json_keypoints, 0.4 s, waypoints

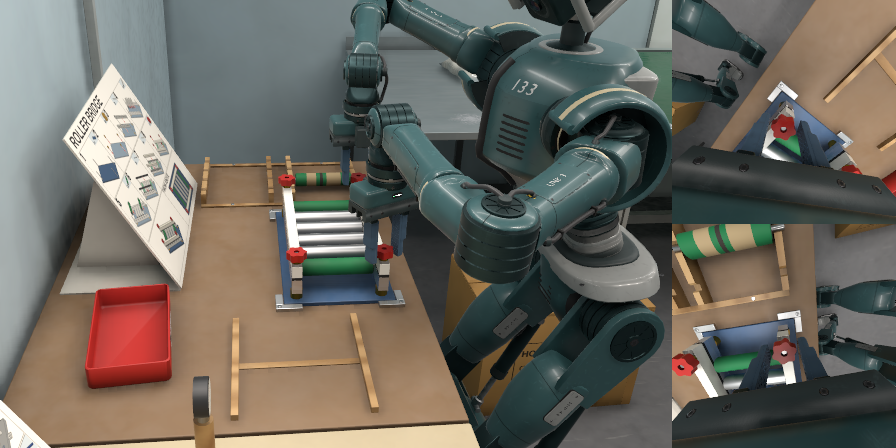R 345 -146 87, 0 0 -100, -100 -6 0, 39. L 347 145 87, -1 0 -100, 90 44 -1, 39. Base. Camera 557 1135 647, -12 -88 -45, -99 12 3
{"right": {"points": [344.7, -146.5, 207.1, 374.3, -144.5, 87.1, 315.7, -148.1, 87.0]}, "left": {"points": [347.2, 145.1, 206.7, 373.2, 157.8, 86.5, 320.0, 131.8, 86.9]}, "base": [0.0, 0.0, 0.000]}

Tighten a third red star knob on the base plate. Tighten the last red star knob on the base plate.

{"right": {"points": [344.6, -146.6, 206.9, 362.7, -122.9, 87.0, 326.9, -169.5, 86.8]}, "left": {"points": [347.0, 144.6, 207.3, 354.4, 173.0, 87.2, 338.4, 116.0, 87.3]}, "base": [0.0, -0.1, 0.000]}
